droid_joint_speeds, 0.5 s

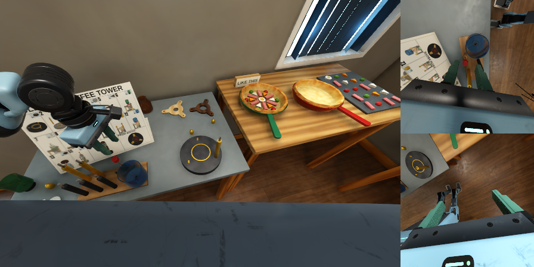R joints 19 123 35 108 -47 104 -145, 335 -369 1269, 0 0 -100, 0 -100 0, 110. L joints 127 66 -104 128 94 -85 -35, 382 288 992, 1 -1 -100, -99 11 -1, 38. Torso joints 449. Base. Head 1 53. Camera 162 1 1354, 59 1 -80, 1 -100 0

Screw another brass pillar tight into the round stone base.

[0.00, 0.00, 0.00, 0.00, 0.00, 0.00, 0.00, 0.00, -0.06, 0.69, 0.07, -0.13, -0.10, -0.14, 1.00, 0.66, 0.000, 0.000, 0.000, 0.000, 0.00, 0.00]
